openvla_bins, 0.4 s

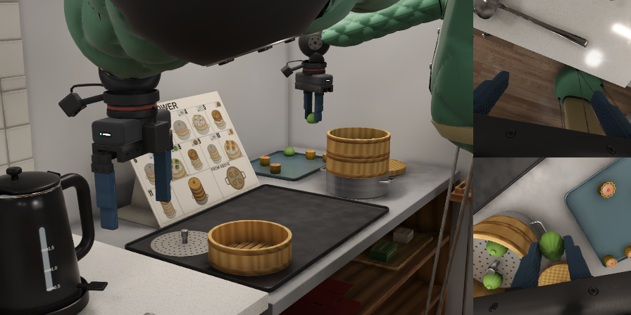R 217 -118 1801, 2 97 25, -56 -20 80, 31. L -130 63 836, 2 97 24, 45 -22 86, 110. Base. Camera 529, -1 -97 -25

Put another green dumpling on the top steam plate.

182 129 68 126 29 103 67 128 128 128 128 128 128 255 128 128 128
